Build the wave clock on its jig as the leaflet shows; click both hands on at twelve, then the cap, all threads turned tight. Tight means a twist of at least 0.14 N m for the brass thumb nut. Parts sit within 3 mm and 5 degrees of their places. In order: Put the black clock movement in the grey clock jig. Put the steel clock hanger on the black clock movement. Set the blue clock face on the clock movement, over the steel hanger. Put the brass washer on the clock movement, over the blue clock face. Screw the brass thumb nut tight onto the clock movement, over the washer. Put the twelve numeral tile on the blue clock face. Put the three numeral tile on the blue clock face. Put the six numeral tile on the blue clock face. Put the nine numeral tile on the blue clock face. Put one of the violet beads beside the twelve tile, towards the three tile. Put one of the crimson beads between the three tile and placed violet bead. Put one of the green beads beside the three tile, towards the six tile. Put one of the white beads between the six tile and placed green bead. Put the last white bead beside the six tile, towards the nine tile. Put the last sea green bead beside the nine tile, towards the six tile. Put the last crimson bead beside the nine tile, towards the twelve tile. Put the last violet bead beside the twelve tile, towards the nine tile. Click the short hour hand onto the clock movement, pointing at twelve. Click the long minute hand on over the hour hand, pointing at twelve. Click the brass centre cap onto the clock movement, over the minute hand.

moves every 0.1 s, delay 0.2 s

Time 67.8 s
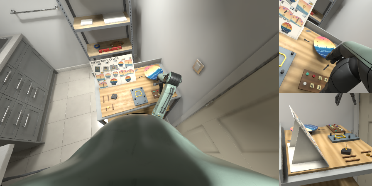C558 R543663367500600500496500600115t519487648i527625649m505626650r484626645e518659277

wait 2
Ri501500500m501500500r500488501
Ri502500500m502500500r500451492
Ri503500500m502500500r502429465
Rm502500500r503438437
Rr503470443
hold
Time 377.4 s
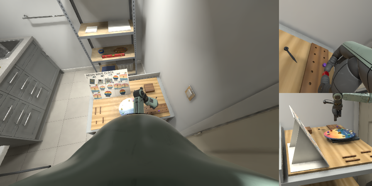C558 R528719347501600500599499489002t522541628i524570630m508554576r487552567e500665261

R447501504500487501500
R447501505500487501500
R447501505500488502500
R446501505500488502500
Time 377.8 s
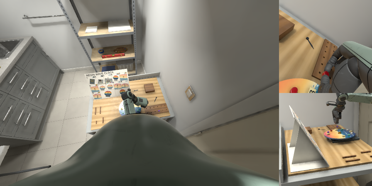C558 R505719349501600500600499508002t522541628i524570630m508554576r487552567e496665258

R446501504499487501500
R447500504499487501500
R447500505500487501500
R448501505500487501500
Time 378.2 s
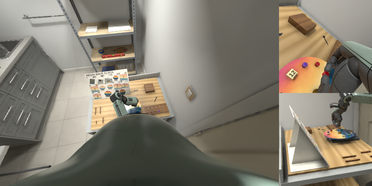C558 R481719351501600500596499527002t522541628i524570630m508554576r487552567e492665261

R453505504500488501500
R468513503500492501500
R483520501500496501500
R493514500
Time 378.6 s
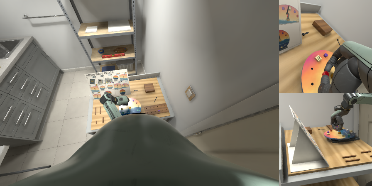C558 R460721353501600500590499544002t522541628i524570630m508554576r487552567e485663265

R499505500
hold
hold
R500505499
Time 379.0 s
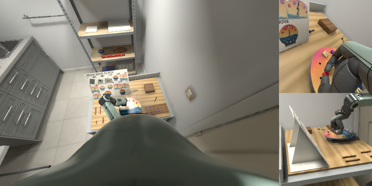C558 R457726353500600500589500545002t522541628i524570630m508554576r487552567e483662266

R499510499
R499510500
R500506500
R501503500
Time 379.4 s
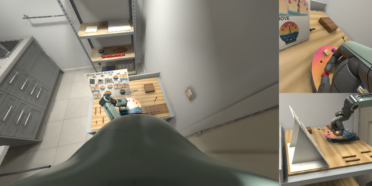C558 R457728353500600500589500545002t522541628i524570630m508554576r487552567e483662266

hold
R500500500
hold
Rt500506498i501494497
R500502500t500502499i500498499
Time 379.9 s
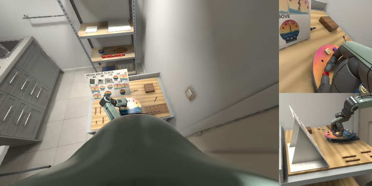C558 R457730353500600500589500545002t522541628i524570630m508554576r487552567e483662266

R500503500t500499500i500501500
hold
Rt500499500i500501500
Rt500499500i500501500
